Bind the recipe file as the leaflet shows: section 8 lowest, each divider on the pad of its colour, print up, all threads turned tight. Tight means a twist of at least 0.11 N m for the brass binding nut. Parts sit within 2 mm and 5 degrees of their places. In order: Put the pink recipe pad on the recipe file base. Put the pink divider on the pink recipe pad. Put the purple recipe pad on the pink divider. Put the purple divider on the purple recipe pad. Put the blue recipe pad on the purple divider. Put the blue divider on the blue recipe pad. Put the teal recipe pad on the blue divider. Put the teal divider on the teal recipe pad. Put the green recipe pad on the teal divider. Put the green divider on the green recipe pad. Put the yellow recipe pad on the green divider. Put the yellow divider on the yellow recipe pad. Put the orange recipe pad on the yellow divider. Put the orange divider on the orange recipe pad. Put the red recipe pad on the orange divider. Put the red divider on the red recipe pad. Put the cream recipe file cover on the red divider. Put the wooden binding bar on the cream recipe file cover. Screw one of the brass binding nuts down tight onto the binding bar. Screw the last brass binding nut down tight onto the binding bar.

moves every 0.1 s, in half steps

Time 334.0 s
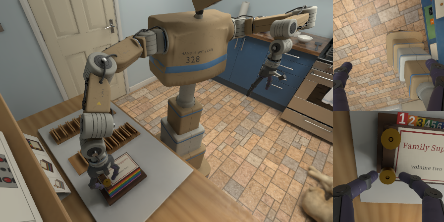C542 R447662327500600500562500579034t500474646i500525647e445570378 L623626436498600502412499453126t500572646i500429647e659548473

R503496503500388500500
R500496504500390500500e510502497
R500496504500386500500e508506497
R500496504500388500500
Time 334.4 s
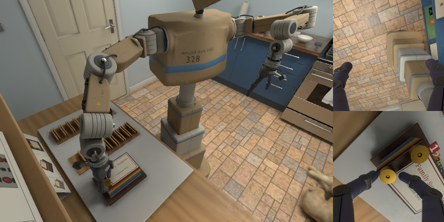C542 R447662327500600500483500599034t500474646i500525647e445571378 L623626436498600502412499453126t500572646i500429647e659548473

R500496504500388500500e508502497
R498496504498388499500
R495496502498388499500i500498499e504504500
R496496500497386501500i500498499
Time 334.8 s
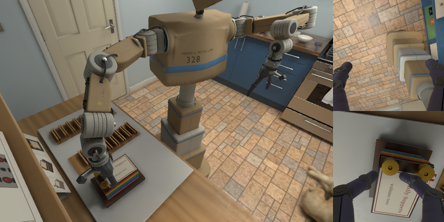C542 R448662328501600500417500555035t500474646i500526647e445571378 L623626436498600502412499453126t500572646i500429647e659548473

R497498501500400500500
R501496503500418500500
R503494503500450500500i500501501
hold
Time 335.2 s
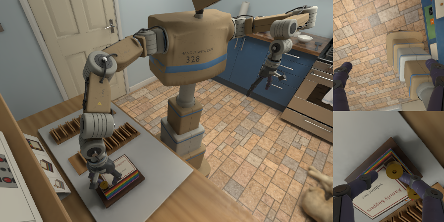C542 R447662328500600501400500500035t500474646i500526646e446569378 L623627436498600502412499453126t500572646i500429647e659548473

hold
hold
Rt500497500i500501500
hold
Ri500502500
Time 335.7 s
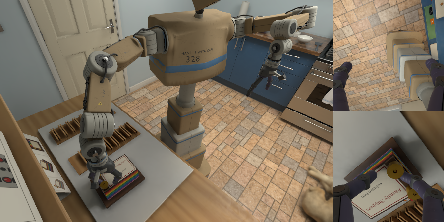C542 R447662327500600501400500499040t500471646i500528647e446569378 L623626436498600502412499453126t500572646i500429647e659548473

Ri500501499
Ri500501499
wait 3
R500482504i500499500
R500470504
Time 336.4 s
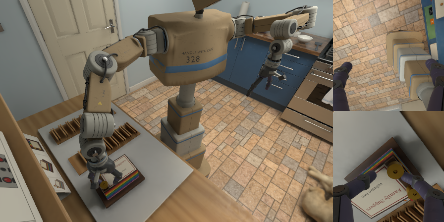C542 R447661327500600500400500499041t500471646i500529646e446569378 L623626436498600502412499453126t500572646i500429647e659548473

R497470501
R492476499
R487488495
R488498493
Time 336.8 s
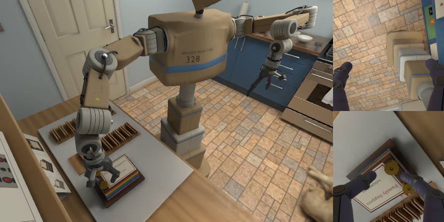C542 R445657326501600500400501499040t500471646i500528646e447567378 L623626436498600502412499453126t500572646i500429647e659548473

R494508498
R499510502
R500512506
R501512507
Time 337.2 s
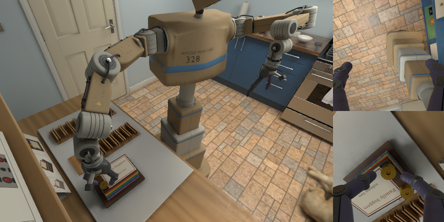C542 R444659325500600501400500499040t500471646i500528646e448569377 L623626436498600502412499453126t500572646i500429647e659548473

R502512505
R500508504
R500502504
hold
